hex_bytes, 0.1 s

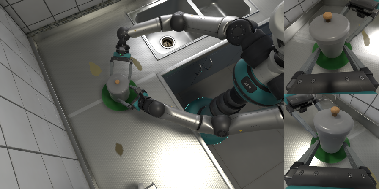R -111 940 442, -10 58 -81, -99 -2 12, 80. L -80 943 365, -63 57 53, 64 -1 77, 80. Camera 1831, 0 93 36, 100 0 0

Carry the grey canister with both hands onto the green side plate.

7E67FF8108008008000007EA7FD809800800800001
